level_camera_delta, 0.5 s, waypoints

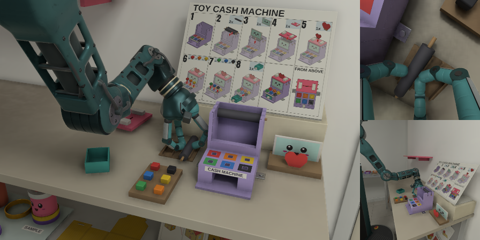R 22 444 790, 13 99 -4, -94 14 30, 13, tips 0 -31 137, 6 3 137, -6 4 137. Base. Camera 456, 1 42 91, 100 -3 0

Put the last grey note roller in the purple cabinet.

R495462495506503494487t500501500i495497496m505497496 B500500500
